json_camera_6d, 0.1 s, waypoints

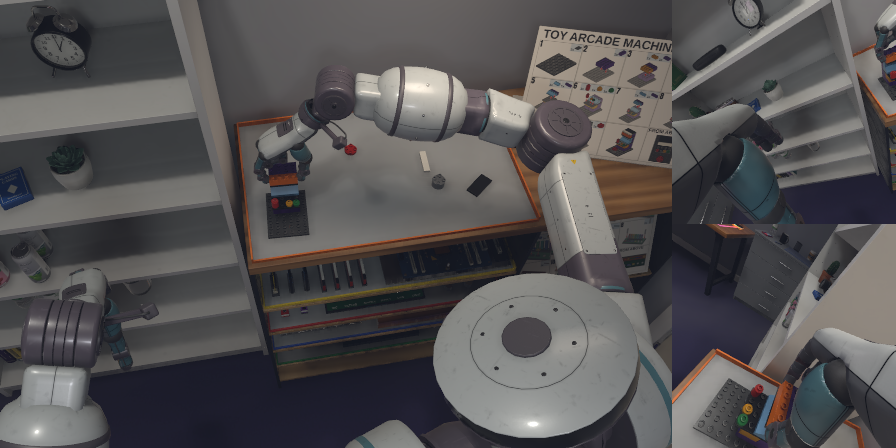R -119 -108 1340, -2 55 83, -99 9 -8, 37, tips 22 19 153, 21 96 154, 9 56 78. L -368 163 982, 0 55 83, 47 73 -49, 119, tips 21 14 152, 30 -130 154, 6 -130 154. Camera 1183, 0 -55 -83
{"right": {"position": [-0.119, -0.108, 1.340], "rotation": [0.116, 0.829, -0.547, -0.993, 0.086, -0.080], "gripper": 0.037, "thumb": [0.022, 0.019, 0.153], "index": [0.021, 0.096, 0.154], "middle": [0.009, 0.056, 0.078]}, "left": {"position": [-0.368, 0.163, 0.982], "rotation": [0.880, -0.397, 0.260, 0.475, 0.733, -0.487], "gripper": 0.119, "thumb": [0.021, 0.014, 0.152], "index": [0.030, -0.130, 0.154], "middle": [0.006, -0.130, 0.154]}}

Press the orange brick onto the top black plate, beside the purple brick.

{"right": {"position": [-0.120, -0.107, 1.342], "rotation": [0.113, 0.826, -0.552, -0.993, 0.082, -0.079], "gripper": 0.022, "thumb": [0.022, 0.033, 0.153], "index": [0.023, 0.084, 0.154], "middle": [0.009, 0.055, 0.081]}, "left": {"position": [-0.369, 0.163, 0.982], "rotation": [0.880, -0.398, 0.261, 0.475, 0.733, -0.487], "gripper": 0.119, "thumb": [0.021, 0.014, 0.152], "index": [0.030, -0.130, 0.154], "middle": [0.006, -0.130, 0.154]}}
